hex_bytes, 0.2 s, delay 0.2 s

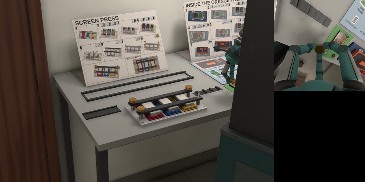R 402 659 1363, -2 100 9, 90 -3 44, 23, tips 0 -18 151, 17 10 151, -18 11 151. Base. Camera 1596, 0 46 89, 100 -1 0

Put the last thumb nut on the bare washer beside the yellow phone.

81A8097777CF8AA7FBF28800800800800800800800800800800800800
